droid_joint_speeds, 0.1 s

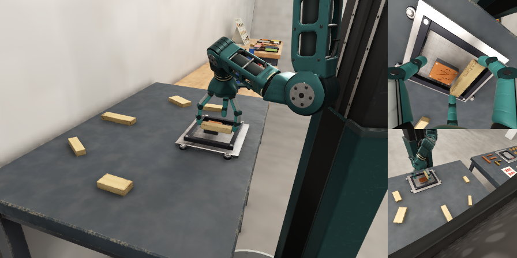R joints 47 -18 125 -35 -85 -122, 188 -204 60, 1 -1 -100, 31 95 0, 114, tips 0 -65 152, 56 33 153, -57 33 153. Torso joints 811. Camera 283 598 411, -1 -90 -44, -100 -1 5

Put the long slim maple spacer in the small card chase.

[0.06, -0.03, -0.12, 0.01, 0.16, 0.04, 0.33, 0.000, 0.000, 0.000, 0.000, 0.000, 0.000, 0.000, 0.000, 0.000, 0.000]
